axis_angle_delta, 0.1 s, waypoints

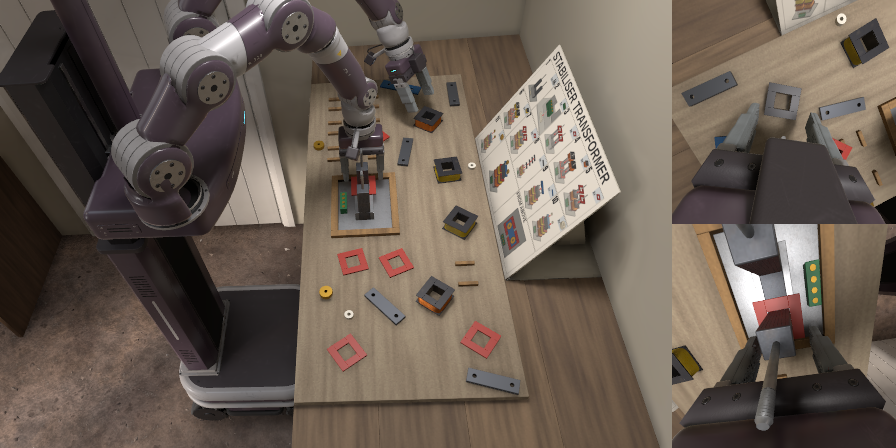R 396 61 58, 0 -8 -100, -100 -1 0, 68. L 542 279 87, 35 -26 -90, -58 -82 1, 68. Base. Camera 428 -837 1007, -8 62 -78, 100 1 -9

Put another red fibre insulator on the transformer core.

right position: 0.0 -1.0 4.0; rotation: 0.58 -0.78 0.24 0.1
left position: 0.0 0.0 0.0
base: 0.0 0.0 -0.1
